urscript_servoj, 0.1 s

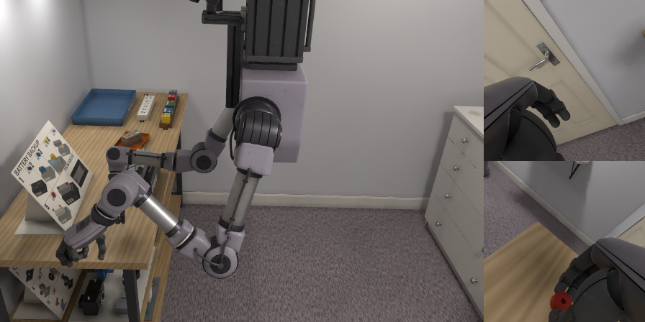R joints 23 -7 74 31 -96 -88, 496 -115 60, 1 0 -100, -7 100 0, 17, tips 15 31 124, 22 63 125, 5 62 125, -12 42 56, -28 39 51. L joints 10 16 126 5 -100 20, 470 350 282, 0 0 -100, -96 -26 0, 60, tips 15 -9 124, 24 -84 125, 5 -84 125, -11 -40 66, -27 -37 59. Torso joints 789. Base. Camera 110 1257 1099, -3 -87 -50, -100 1 4
servoj([0.3956, -0.1202, 1.2885, 0.5352, -1.6757, -1.5342]) # right
rq_move(210) # right
set_thumb([0.015, 0.031, 0.124]) # right
set_index([0.022, 0.063, 0.125]) # right
set_middle([0.005, 0.062, 0.125]) # right
set_ring([-0.012, 0.042, 0.056]) # right
set_little([-0.028, 0.039, 0.051]) # right
servoj([0.1695, 0.2817, 2.1974, 0.0955, -1.7465, 0.3529]) # left
rq_move(96) # left
set_thumb([0.015, -0.009, 0.124]) # left
set_index([0.024, -0.084, 0.125]) # left
set_middle([0.005, -0.084, 0.125]) # left
set_ring([-0.011, -0.040, 0.066]) # left
set_little([-0.027, -0.037, 0.059]) # left
set_torso([0.789])
set_base([0.000, 0.000, 0.0000])

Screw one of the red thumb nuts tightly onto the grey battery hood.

servoj([0.3873, -0.0295, 1.4405, 0.6377, -1.8111, -1.4660]) # right
rq_move(251) # right
set_thumb([0.017, 0.045, 0.120]) # right
set_index([0.021, 0.053, 0.122]) # right
set_middle([0.005, 0.055, 0.123]) # right
set_ring([-0.012, 0.043, 0.056]) # right
set_little([-0.027, 0.040, 0.051]) # right
servoj([0.1696, 0.2786, 2.1974, 0.0927, -1.7471, 0.3510]) # left
rq_move(95) # left
set_base([0.000, 0.000, -0.0001])
